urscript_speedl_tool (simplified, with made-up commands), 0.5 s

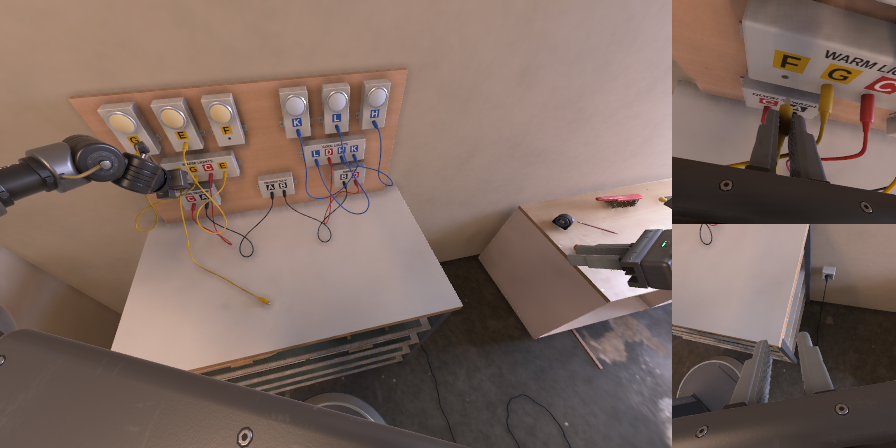R 473 413 267, -38 76 53, 81 -1 58, 25. L -469 514 577, -14 75 64, 98 0 22, 12. Base. Head 12 50. Camera 746, 0 77 64, 100 0 0

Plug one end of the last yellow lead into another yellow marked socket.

right: speedl(in_tool([0.000, 0.000, 0.000, 0.00, 0.00, 0.00]), a=5)
right: rq_move(196)
left: speedl(in_tool([0.007, -0.006, 0.004, 0.00, 0.00, 0.00]), a=5)
left: rq_move(254)
set_base([0.000, 0.000, 0.000])
set_head([0.00, 0.00])
